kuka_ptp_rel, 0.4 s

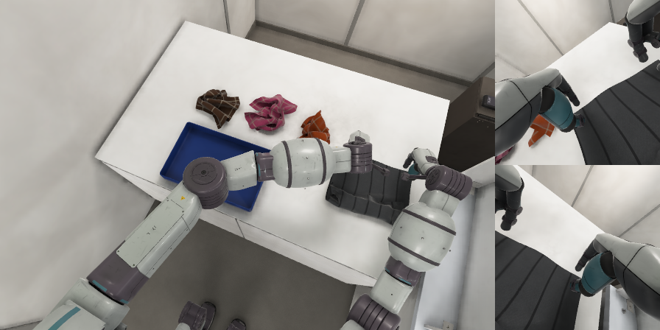R joints 79 27 -12 65 35 -75 -9, 959 -415 861, 0 0 -100, 99 13 0, 12, tips 22 35 154, 23 81 155, 9 54 93. L joints 108 -3 -85 54 43 -72 68, 930 -213 861, -1 0 -100, -100 -8 1, 12, tips 21 -35 153, 23 -81 155, 8 -54 93. Torso joints 405. Base. Camera 404 -83 1847, 30 20 -93, 45 -89 -4

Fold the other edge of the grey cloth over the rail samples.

R: PTP_REL {A1 -0.14, A2 -0.13, A3 -0.03, A4 -0.39, A5 -0.06, A6 0.46, A7 -0.15}
R: GRIP(12.5)
L: PTP_REL {A1 -0.29, A2 -0.21, A3 -0.06, A4 -0.56, A5 -0.17, A6 0.42, A7 -0.11}
L: GRIP(12.5)
